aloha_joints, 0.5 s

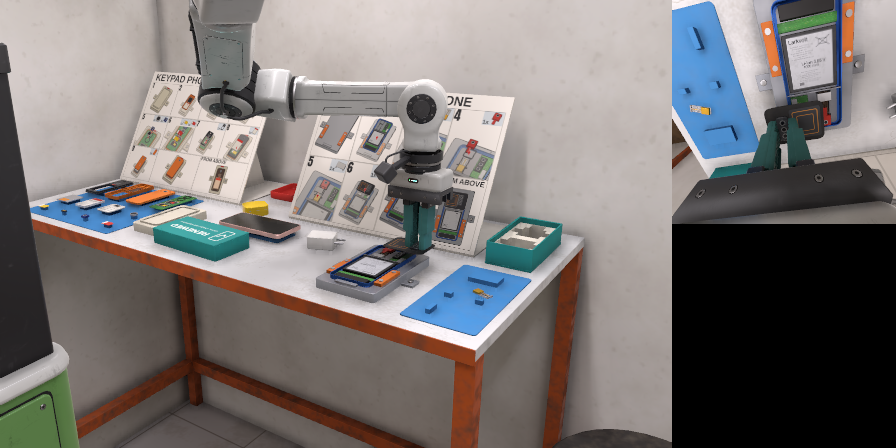R joints -52 59 107 115 -55 -90 -66, 641 -95 55, -1 0 -100, 3 100 0, 15. Torso joints 484. Base. Camera -297 -547 432, 79 52 -32, 55 -84 -1
[-0.906, 1.022, 1.866, 2.006, -0.959, -1.568, -1.156, 0.16, 0.484, 0.000, 0.000, 0.000]

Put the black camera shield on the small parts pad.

[-0.589, 0.944, 1.730, 1.844, -0.930, -1.606, -1.266, 0.00, 0.485, 0.000, 0.000, 0.000]
